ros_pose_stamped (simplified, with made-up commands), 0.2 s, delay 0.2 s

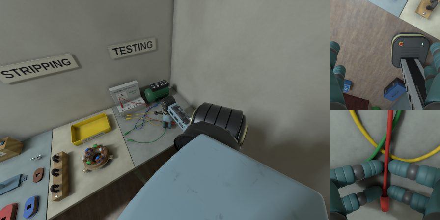R 323 -449 -8, 0 -1 -100, 46 -89 1, 5, tips 19 -10 109, 19 11 109, -19 10 109, -19 -11 109. L 474 309 291, 0 0 -100, 0 -100 0, 112, tips 19 66 131, 19 -66 131, -19 -66 131, -19 66 131. Base. Head -57 49. Camera 94 -64 663, 36 -55 -76, -84 -55 0
right_pose: {position: {x: 0.3234, y: -0.4486, z: -0.0076}, orientation: {x: 0.972, y: 0.235, z: 0.001, w: 0.003}}
right_gripper: {position: 0.0047}
right_thumb: {thumb_x: 0.0186, thumb_y: -0.0096, thumb_z: 0.1090}
right_index: {index_x: 0.0186, index_y: 0.0113, index_z: 0.1087}
right_middle: {middle_x: -0.0186, middle_y: 0.0103, middle_z: 0.1091}
right_ring: {ring_x: -0.0186, ring_y: -0.0113, ring_z: 0.1089}
left_pose: {position: {x: 0.4737, y: 0.3093, z: 0.2912}, orientation: {x: 1.000, y: 0.000, z: -0.001, w: 0.001}}
left_gripper: {position: 0.1117}
left_thumb: {thumb_x: 0.0186, thumb_y: 0.0661, thumb_z: 0.1310}
left_index: {index_x: 0.0186, index_y: -0.0661, index_z: 0.1310}
left_middle: {middle_x: -0.0186, middle_y: -0.0661, middle_z: 0.1310}
left_ring: {ring_x: -0.0186, ring_y: 0.0661, ring_z: 0.1310}
base: {forward: 0.0000, left: 0.0000, turn_left: 0.000}
head: {pan: -0.992, tilt: 0.858}

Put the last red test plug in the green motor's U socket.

right_pose: {position: {x: 0.3229, y: -0.4480, z: -0.0106}, orientation: {x: 0.972, y: 0.235, z: -0.001, w: 0.001}}
right_gripper: {position: 0.0000}
right_thumb: {thumb_x: 0.0186, thumb_y: -0.0033, thumb_z: 0.1092}
right_index: {index_x: 0.0186, index_y: 0.0075, index_z: 0.1089}
right_middle: {middle_x: -0.0186, middle_y: 0.0084, middle_z: 0.1084}
right_ring: {ring_x: -0.0186, ring_y: -0.0099, ring_z: 0.1083}
left_pose: {position: {x: 0.4739, y: 0.3089, z: 0.2911}, orientation: {x: 1.000, y: 0.000, z: -0.001, w: 0.001}}
base: {forward: -0.0001, left: -0.0001, turn_left: 0.000}
